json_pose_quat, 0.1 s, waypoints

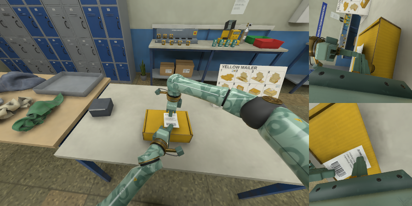R 572 -49 874, 0 0 -100, 99 -15 0, 0. L 480 -47 880, 89 -39 -25, -27 -1 -96, 0. Base. Head 5 43. Camera 171 7 1324, 73 7 -68, 9 -100 0
{"right": {"position": [0.572, -0.049, 0.874], "rotation": [0.000, -0.758, -0.652, -0.001], "gripper": 0.000}, "left": {"position": [0.480, -0.047, 0.880], "rotation": [0.305, -0.468, 0.636, -0.533], "gripper": 0.000}, "base": [0.000, 0.000, 0.000], "head": [0.092, 0.742]}

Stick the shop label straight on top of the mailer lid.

{"right": {"position": [0.572, -0.049, 0.869], "rotation": [0.001, -0.758, -0.652, -0.001]}, "left": {"rotation": [0.309, -0.464, 0.636, -0.534]}, "head": [0.085, 0.747]}
